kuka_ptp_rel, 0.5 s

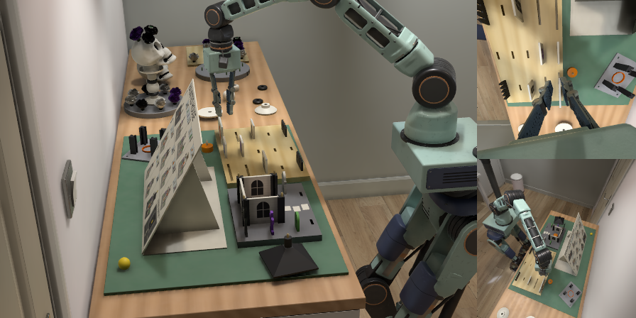R joints 19 44 -19 72 14 66 36, 549 -305 145, 0 -1 -100, 97 26 0, 22. Torso joints 382. Base. Camera 637 1653 918, -6 -90 -43, -100 8 -4

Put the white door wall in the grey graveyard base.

PTP_REL {A1 4.18, A2 7.61, A3 -1.62, A4 -10.17, A5 2.83, A6 3.23, A7 7.31}
